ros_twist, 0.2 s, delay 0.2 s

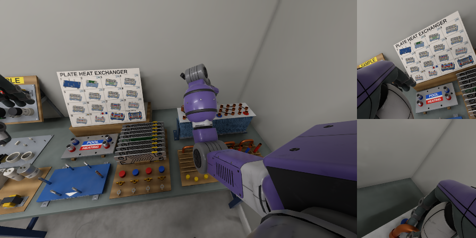R 505 -407 216, 4 -4 -100, 17 -98 5, 8, tips 15 34 125, 23 57 126, 6 57 125, -10 42 56. L 408 167 444, 0 0 -100, -100 0 0, 96, tips 15 12 123, 21 -106 124, 4 -106 125, -13 -107 122. Base. Head -27 44. Camera 102 -37 609, 64 -33 -70, -46 -89 0

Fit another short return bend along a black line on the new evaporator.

right_twist: {linear: {x: 0.000, y: 0.000, z: -0.015}, angular: {x: 0.00, y: 0.00, z: 0.00}}
right_gripper: {position: 0.000}
right_thumb: {thumb_x: 0.000, thumb_y: 0.000, thumb_z: 0.000}
right_index: {index_x: 0.000, index_y: 0.000, index_z: 0.000}
right_middle: {middle_x: 0.000, middle_y: 0.000, middle_z: 0.000}
right_ring: {ring_x: 0.000, ring_y: 0.000, ring_z: 0.000}
left_twist: {linear: {x: 0.000, y: 0.000, z: 0.000}, angular: {x: 0.00, y: 0.00, z: 0.00}}
left_gripper: {position: 0.096}
left_thumb: {thumb_x: 0.000, thumb_y: 0.000, thumb_z: 0.000}
left_index: {index_x: 0.000, index_y: 0.000, index_z: 0.000}
left_middle: {middle_x: 0.000, middle_y: 0.000, middle_z: 0.000}
left_ring: {ring_x: 0.000, ring_y: 0.000, ring_z: 0.000}
cmd_vel: {linear: {x: 0.000, y: 0.000}, angular: {z: 0.00}}
head: {pan: 0.00, tilt: 0.00}
